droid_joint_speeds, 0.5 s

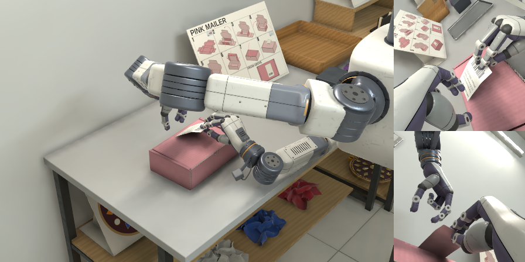R joints 25 -3 -77 83 92 81 -83, 515 120 130, 97 -2 -25, 25 -10 96, 0, tips 15 39 124, 24 50 125, 6 52 125, -10 43 56, -22 42 51. L joints 106 40 -125 79 -34 53 104, 588 181 149, 1 0 -100, -2 100 0, 40, tips 15 -19 124, 23 -74 125, 6 -74 125, -10 -40 67, -21 -39 60. Torso joints 670. Base. Camera -285 1171 967, 52 -66 -54, -78 -62 0

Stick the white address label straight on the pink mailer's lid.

[0.08, 0.02, -0.23, -0.07, 0.11, 0.21, 0.09, 1.00, 0.000, 0.000, 0.000, 0.000, 0.000, 0.000, 0.000, 0.000, 0.000, 0.000, 0.000, 0.000, 0.000, 0.000, 0.000, -0.15, -0.21, -0.01, 0.03, -0.03, -0.28, 0.09, 0.58, 0.000, 0.000, 0.000, 0.000, 0.000, 0.000, 0.000, 0.000, 0.000, 0.000, 0.000, 0.000, 0.000, 0.000, 0.000, 0.000, 0.000, 0.000, 0.000]
